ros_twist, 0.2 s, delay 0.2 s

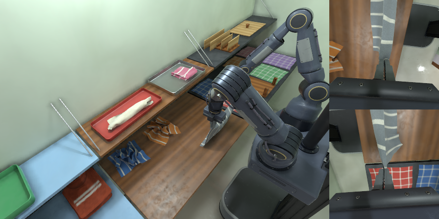R 402 -163 206, 1 0 -100, 100 4 1, 2. L 387 148 207, 1 0 -100, -100 -4 -1, 2. Base. Camera 45 778 1013, 56 -47 -69, -71 -70 -10

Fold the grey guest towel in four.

right_twist: {linear: {x: -0.072, y: 0.001, z: 0.077}, angular: {x: 0.00, y: 0.00, z: -0.04}}
right_gripper: {position: 0.000}
left_twist: {linear: {x: -0.051, y: 0.002, z: 0.075}, angular: {x: 0.00, y: -0.01, z: -0.04}}
left_gripper: {position: 0.001}
cmd_vel: {linear: {x: 0.000, y: 0.000}, angular: {z: 0.00}}
